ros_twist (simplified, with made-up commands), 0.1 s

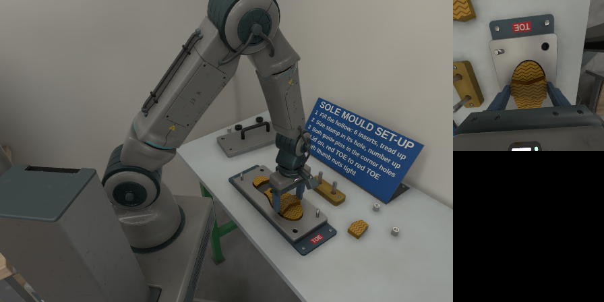R 262 -327 57, 1 2 -100, -66 75 1, 75. Base. Camera -366 -315 711, 78 20 -59, 18 -98 -9

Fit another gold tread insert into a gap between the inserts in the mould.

twist: {linear: {x: 0.001, y: 0.003, z: -0.025}, angular: {x: 0.07, y: -0.11, z: -0.04}}
gripper: {position: 0.069}
cmd_vel: {linear: {x: 0.000, y: 0.000}, angular: {z: 0.00}}
